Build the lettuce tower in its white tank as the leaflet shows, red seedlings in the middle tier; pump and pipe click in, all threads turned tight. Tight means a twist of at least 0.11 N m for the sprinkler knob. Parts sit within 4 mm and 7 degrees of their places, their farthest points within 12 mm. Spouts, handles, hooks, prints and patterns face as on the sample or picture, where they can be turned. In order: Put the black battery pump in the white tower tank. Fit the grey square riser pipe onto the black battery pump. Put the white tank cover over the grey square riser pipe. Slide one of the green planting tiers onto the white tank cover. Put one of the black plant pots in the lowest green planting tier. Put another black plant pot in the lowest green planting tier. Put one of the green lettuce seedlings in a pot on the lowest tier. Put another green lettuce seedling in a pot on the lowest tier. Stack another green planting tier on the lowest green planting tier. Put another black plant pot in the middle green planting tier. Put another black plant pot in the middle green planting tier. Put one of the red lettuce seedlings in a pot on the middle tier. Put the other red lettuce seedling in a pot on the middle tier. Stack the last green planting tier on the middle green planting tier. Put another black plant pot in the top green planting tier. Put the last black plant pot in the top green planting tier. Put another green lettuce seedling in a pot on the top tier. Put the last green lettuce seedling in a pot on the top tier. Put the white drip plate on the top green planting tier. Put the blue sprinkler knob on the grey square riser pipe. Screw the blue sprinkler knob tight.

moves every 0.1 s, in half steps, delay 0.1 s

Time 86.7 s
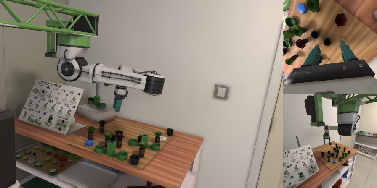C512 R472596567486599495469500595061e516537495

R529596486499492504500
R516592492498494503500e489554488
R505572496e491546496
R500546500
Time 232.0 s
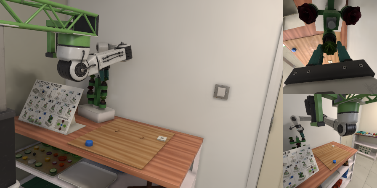C512 R437561643516599493542500591043e473505578

hold
hold
hold
hold
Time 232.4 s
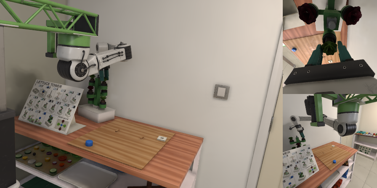C512 R437561643516598492542500591051e472505578

hold
hold
hold
R499486502
R497470500502500501508
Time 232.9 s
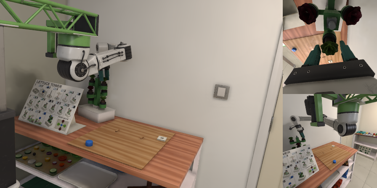C512 R437560643516598492542500591059e472505579

R501456496
R514452488
R540466472500498503500
R566488456
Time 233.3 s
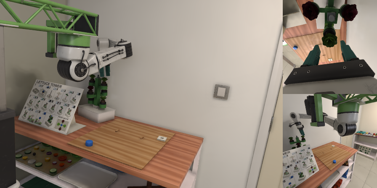C512 R440552641515599493542500591067e475500575

R582508446500498503500e577510439
R585520442500498503500
R588530442500498503500
R585534442500498503500
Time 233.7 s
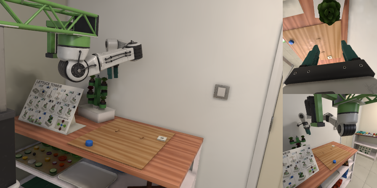C512 R458555629513599494540500592067e492503561

R584538444500498503500
R584540444500498503500
R582542446502498504500
R582546446502498504500
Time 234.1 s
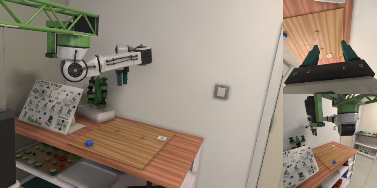C512 R476564617511599496539500592067e504508544

R581546447500498503500
R580548446499498504500
R580550446502498504500
R580552446502498504500
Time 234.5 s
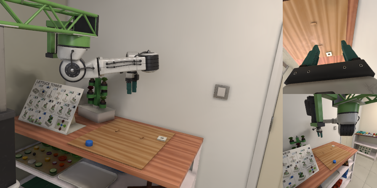C512 R494575605508600497537500593067e512514528

R579550448500498503500
R577552449500498503500
R577556449500498503500
R577556449502498504500
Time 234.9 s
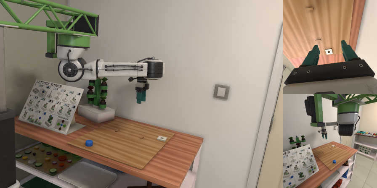C512 R510586594506600498536500593067e516521514

R575558450502498504500
R575560450500498503500
R573564451500498503500
R572566453500498503500
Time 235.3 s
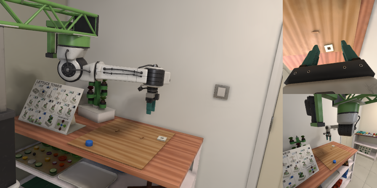C512 R526599584502600498534501594067e516529503

R568568455502498501500
R564572457502498501500
R556574462502498501500
R546572469502498501500
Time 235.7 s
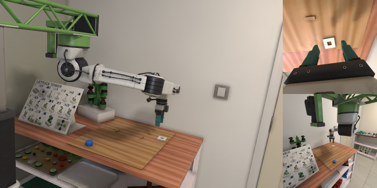C512 R540615575501600500533500595067e516538498

R528558481e494542498
R514540490500500500500
R504520498
hold
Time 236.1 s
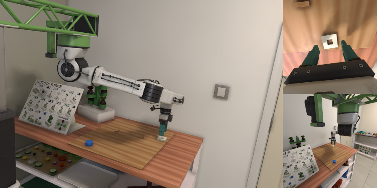C512 R544624572500600500532500595067e514545498

hold
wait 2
R500508500
R500520500
R498532499
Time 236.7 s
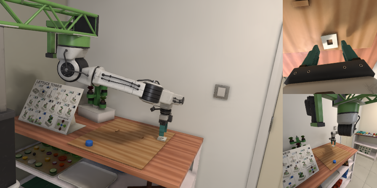C512 R544625572500600500532500595067e514546498

R498536499
R500530500
R499522502
hold
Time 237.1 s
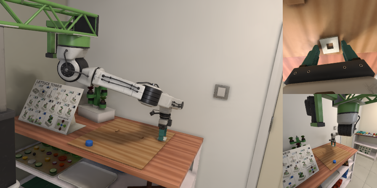C512 R544632572500600500532500595067e513549499

R500502500
hold
R500498500500502500480
hold
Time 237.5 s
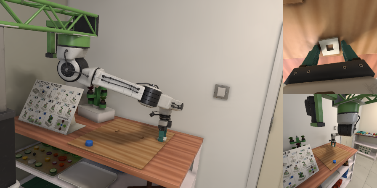C512 R544633572500600500532500595067e513550500

hold
hold
hold
hold
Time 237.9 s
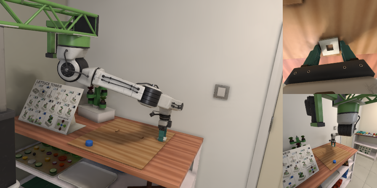C512 R544633572500600500533500594057e513550500

hold
hold
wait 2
R500486500
R500468500
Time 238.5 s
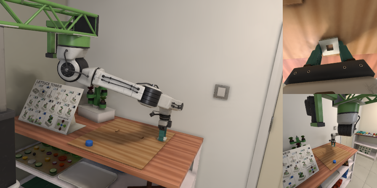C512 R544632572500600500533500594052e514549499

R496444502
R487424508499502502500
R469412520499504502500
R454412531500506500500
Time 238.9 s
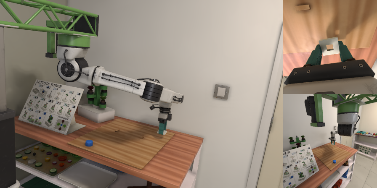C512 R542620573500600500534500594052e515543498

R443416538500506500500
R438420542
R433424546500504503500
R431428546502506501500
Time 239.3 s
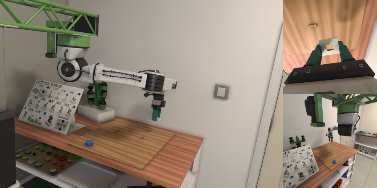C512 R528600583500600500538500593052e516531502

R431430546500508500500
R429432548500506500500
R427432549500506500500e496470551
R427434549500506500500
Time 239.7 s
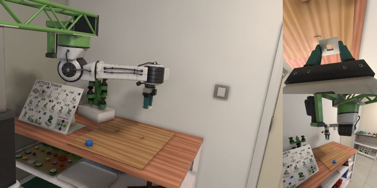C512 R513585593500600500542500591052e516523511

R425438550500506500500
R425440550499506502500
R424438552500506500500
R424440552500506500500
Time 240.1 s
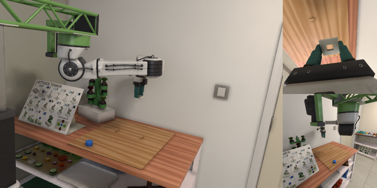C512 R499574603500600499546501589052e514518520

R421440552500506500500
R423442553500506500500
R421444552502506501500
R421446552502506501500
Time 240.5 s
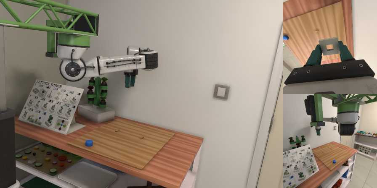C512 R480560615500600500550500586052e507509538

R420448554500506500500
R419450556500506500500
R418452554500506500500
R416454556500506500500
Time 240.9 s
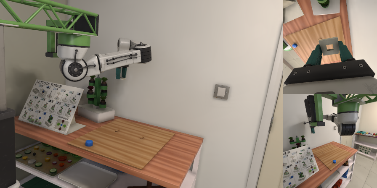C512 R465551626500600500554500584052e500504549

R416458556500506500500
R415462558500506500500
R412466558503506500500
R412474558503506500500
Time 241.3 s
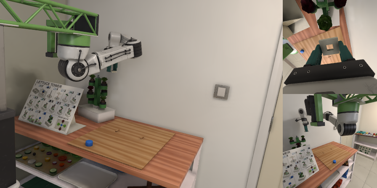C512 R447542638500600499558501582052e487498565

R412486558500506500500
R414502559500504500500
R427526549501504498500
R447546536
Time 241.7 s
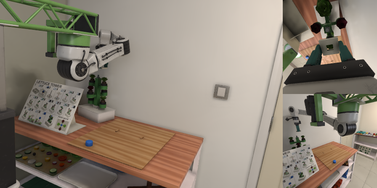C512 R429540650500600499561501579052e469497578

R471548521502502501500
R489538509
R497520500
hold
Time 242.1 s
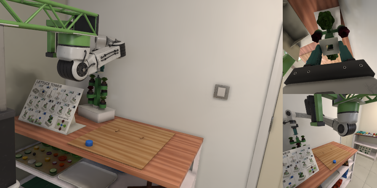C512 R423549654500600500562500579052e463502583

hold
R501498498
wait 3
R501498498
hold
hold
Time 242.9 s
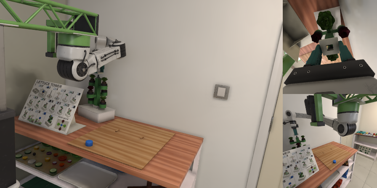C512 R423550654500600500562500579052e463503583

hold
R498508499
R498518499
R500526500500502500500
R500528500
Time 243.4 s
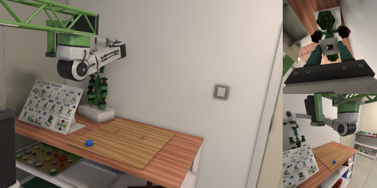C512 R423552654500600500562500579052e464504583

R500526500
R501522498
R501512498
hold
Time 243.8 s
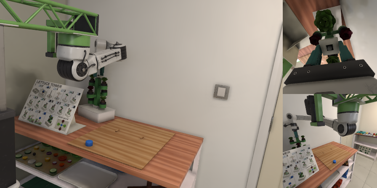C512 R423557654500600500562500578052e465506583

hold
R500504500
R500508500
hold
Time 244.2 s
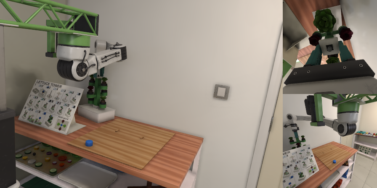C512 R423558654500600500562500578052e465507583

hold
R498500499
hold
R500500500500500500511
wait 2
